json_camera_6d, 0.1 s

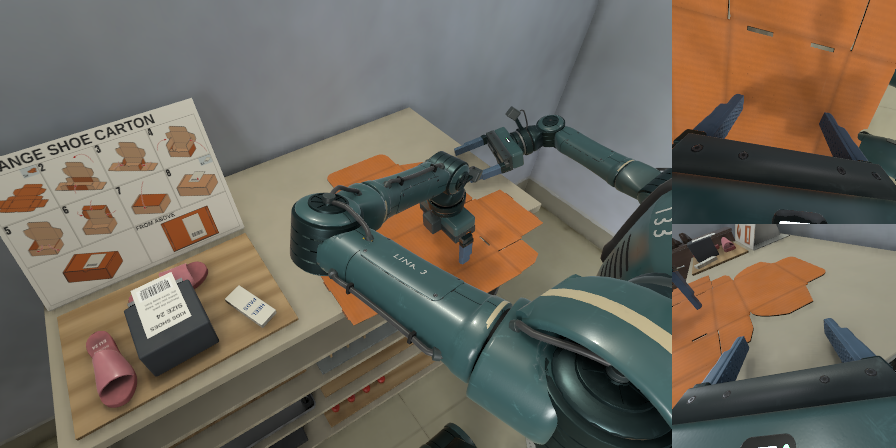R 330 -153 1033, -92 35 20, -13 -72 68, 99. L 234 34 866, 22 58 78, 48 63 -61, 100. Base. Camera 696, -4 -68 -73
{"right": {"position": [0.330, -0.153, 1.033], "rotation": [-0.381, -0.598, -0.705, -0.130, -0.720, 0.682], "gripper": 0.099}, "left": {"position": [0.234, 0.034, 0.866], "rotation": [0.849, -0.509, 0.144, 0.482, 0.633, -0.605], "gripper": 0.100}, "base": [0.000, 0.000, 0.000]}

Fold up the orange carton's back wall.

{"right": {"position": [0.330, -0.153, 1.033], "rotation": [-0.380, -0.598, -0.706, -0.130, -0.722, 0.680], "gripper": 0.099}, "left": {"position": [0.235, 0.045, 0.876], "rotation": [0.847, -0.513, 0.144, 0.486, 0.634, -0.601], "gripper": 0.100}, "base": [0.000, 0.000, 0.000]}
